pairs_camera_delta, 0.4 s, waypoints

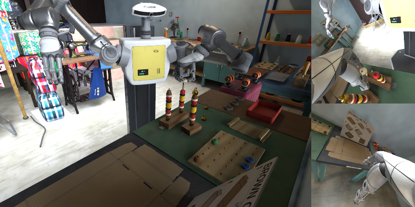R -378 -110 721, -1 89 45, 34 42 -84, 104, tips 9 -10 133, 25 112 135, 7 113 135, -11 113 131. L 139 -107 876, -2 90 44, 100 0 3, 12, tips 16 -31 122, 18 -71 123, 7 -47 75, -11 -45 66. Base. Camera 1305, 1 -90 -44

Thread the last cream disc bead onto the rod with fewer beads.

R: rotation rx=-0.1 ry=+0.0 rz=+0.0 thumb thumb_x=+0 thumb_y=+0 thumb_z=+0 | L: position x=-1 y=+0 z=+21 grip=-4 thumb thumb_x=-1 thumb_y=-2 thumb_z=+0 index index_x=+0 index_y=+3 index_z=-1 middle middle_x=+0 middle_y=+0 middle_z=+0 ring ring_x=+0 ring_y=+0 ring_z=+0 | base forward=+0 left=+0 turn_left=+0.0
